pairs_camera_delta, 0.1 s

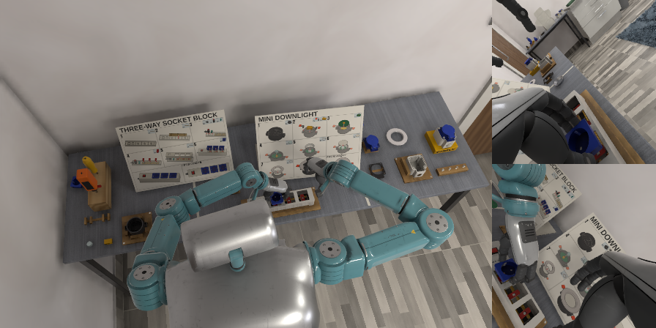R 242 52 1414, 4 49 87, -46 -76 45, 67, tips 15 6 124, 21 88 125, 4 88 125. L 118 128 1535, 4 49 87, -98 19 -6, 42, tips 15 -17 124, 21 -74 125, 4 -75 125. Base. Camera 1498, -4 -49 -87

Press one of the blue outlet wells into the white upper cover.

R: position x=+0 y=+0 z=+0 grip=+1 thumb thumb_x=+0 thumb_y=+0 thumb_z=+0 index index_x=+0 index_y=+0 index_z=+0 middle middle_x=+0 middle_y=+0 middle_z=+0 | L: position x=+1 y=+0 z=+2 rotation rx=+0.3 ry=+0.4 rz=+0.1 grip=-15 thumb thumb_x=+1 thumb_y=-13 thumb_z=-2 index index_x=-1 index_y=+9 index_z=-1 middle middle_x=+0 middle_y=+5 middle_z=-1
